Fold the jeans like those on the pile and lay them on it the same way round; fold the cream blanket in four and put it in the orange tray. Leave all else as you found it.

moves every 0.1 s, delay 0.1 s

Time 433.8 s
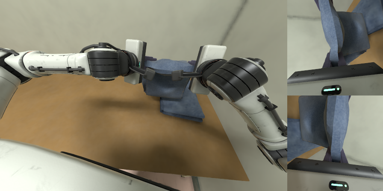C548 R556557342516543589509409542017e601574263 L517557350549541577487591460015e410538308 E515548

hold
hold
hold
hold
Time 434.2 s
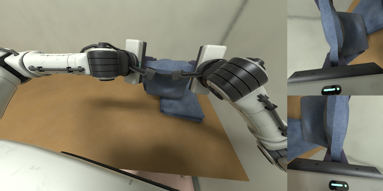C548 R556557342516542589509409542017e601574263 L517557350549541577487591460015e410538308 E515548

hold
hold
hold
hold
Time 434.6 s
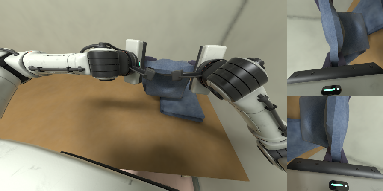C548 R556557342516542589509409542017e601574263 L517557350549541577487591460015e410538308 E515548

hold
hold
hold
hold
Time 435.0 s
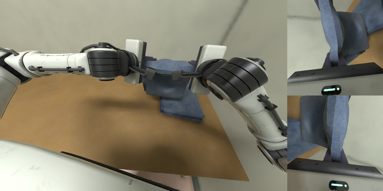C548 R556557342516542589509409542017e601574263 L517557350549541577487591460015e410538308 E515548

hold
hold
hold
hold
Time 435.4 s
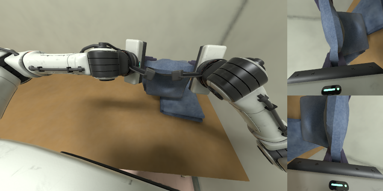C548 R556557342516542589509409542017e601574263 L517557350549541577487591460015e410538308 E515548

hold
hold
hold
hold
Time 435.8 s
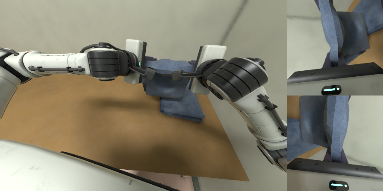C548 R556557342516542589509409542017e601574263 L517557350549541577487591460015e410538308 E515548

hold
hold
hold
hold
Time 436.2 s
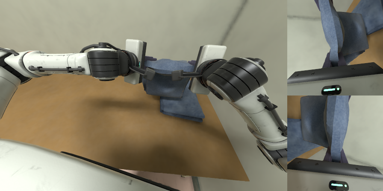C548 R556557342516542589509409542017e601574263 L517557350549541577487591460015e410538308 E515548

hold
hold
hold
hold
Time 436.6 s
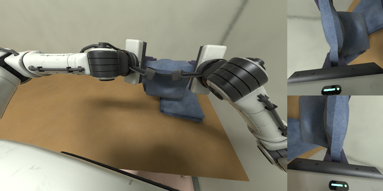C548 R556557342516542589509409542017e601574263 L517557350549541577487591460015e410538308 E515548

hold
hold
hold
hold
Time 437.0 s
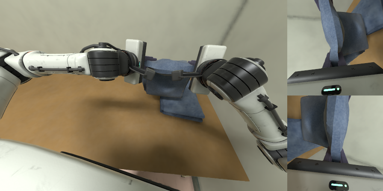C548 R556557342516542589509409542017e601574263 L517557350549541577487591460015e410538308 E515548

hold
hold
hold
R503497503 L503497503501500500500
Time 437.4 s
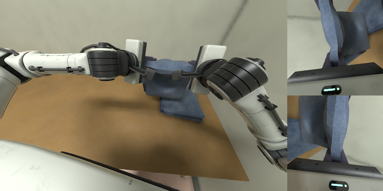C548 R556557342516542589509409542017e601574263 L517557350549541577487591460015e410538308 E515548

R506493508501499500500 L506494507
R510490512502499500500 L509490512502499499500
R512489515502499499500 L512488514502499499500
R512488516502499499500 L513488516502499499500
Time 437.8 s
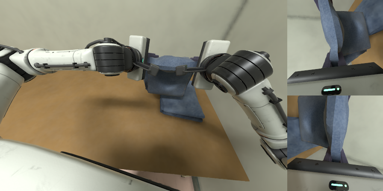C548 R560553347516541590508409540017e603572263 L521554355549539578487592462015e414537310 E515548

R512488516503499500500 L512488516502500499500
R512489517503499499500 L512488516503500499500
R512490517502499499500 L512489516
R512492516502499500500 L512492516502499499500
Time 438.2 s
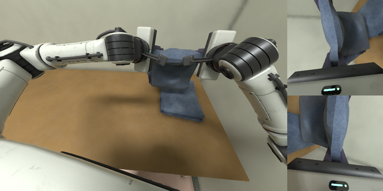C548 R564549354515539591507408538017e605570263 L526550361549537579488592464015e418536312 E515548

R512494516503499500500 L512493516502499499500
R513495517503499499500 L513495516503499499500
R513496517502499499500 L513497516
R512498517502499500500 L512499516502500499500
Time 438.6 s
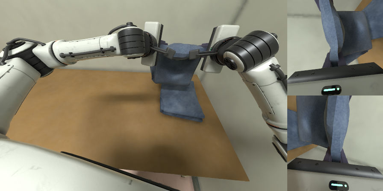C548 R571547362514536592506407536016e607569262 L532548369548535581489593466015e426536315 E515548

R512498517503499500500 L512498516503500499500e512500503
R512499517 L512498517e513499503
R513498517503499499500 L513498517502500499500e514500503
R512498517 L512499517502500499500e512501502
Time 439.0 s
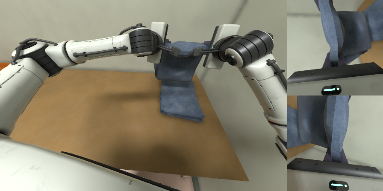C548 R576548370514533593505406533016e608568262 L538548377548533581489594469015e431536316 E515548

R512498517 L512498517503499499500
R512498517503499500500 L512497517
R513499517 L512499517502500499500
R513499518503500499500 L512499517503500499500
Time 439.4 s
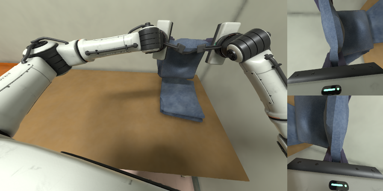C548 R582547378513531594505405531016e608567262 L543548385548530583490595471015e437536317 E515548

R512498518 L512499517
R512499518502499500500 L512499517502499499500
R512499518503499500500 L512498517503499499500
R512499518 L513499517
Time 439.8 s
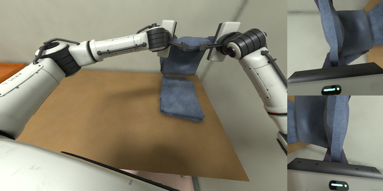C548 R588547387513529595504404528016e608565264 L549548393547528584491596474015e445537317 E515548

R512500518502499499500 L512500518502500499500
R512500518503499499500 L512500518502500499500
R512500517 L512499518503499500500
R512500518503500500500 L512500518503499500500
